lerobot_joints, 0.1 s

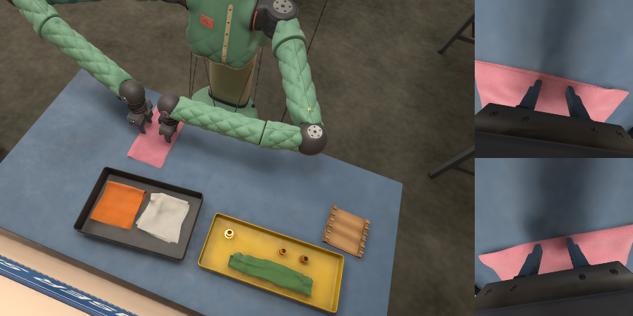R joints 106 44 -115 125 -88 68 165, 618 -123 14, 1 7 -100, -100 -4 -1, 48. L joints 85 33 -91 120 84 -84 -2, 616 -9 15, 0 -9 -100, 100 2 0, 48. Torso joints 548. Base. Camera 1150 373 1089, -45 -8 -89, -35 93 9
{"right_j1.pos": 106.5, "right_j2.pos": 43.8, "right_j3.pos": -115.3, "right_j4.pos": 124.5, "right_j5.pos": -87.8, "right_j6.pos": 68.2, "right_j7.pos": 165.3, "right_grip.pos": 43, "left_j1.pos": 85.2, "left_j2.pos": 33.0, "left_j3.pos": -90.6, "left_j4.pos": 119.8, "left_j5.pos": 84.4, "left_j6.pos": -84.3, "left_j7.pos": -2.0, "left_grip.pos": 44, "t1.pos": 548.0, "forward.pos": 0.0, "left.pos": 0.0, "turn_left.pos": 0.0}

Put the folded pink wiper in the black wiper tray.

{"right_j1.pos": 106.2, "right_j2.pos": 43.8, "right_j3.pos": -115.5, "right_j4.pos": 124.5, "right_j5.pos": -88.2, "right_j6.pos": 68.0, "right_j7.pos": 165.4, "right_grip.pos": 44, "left_j1.pos": 85.0, "left_j2.pos": 32.9, "left_j3.pos": -90.7, "left_j4.pos": 119.7, "left_j5.pos": 84.2, "left_j6.pos": -84.1, "left_j7.pos": -2.1, "left_grip.pos": 44, "t1.pos": 547.1, "forward.pos": 0.0, "left.pos": 0.0, "turn_left.pos": 0.0}
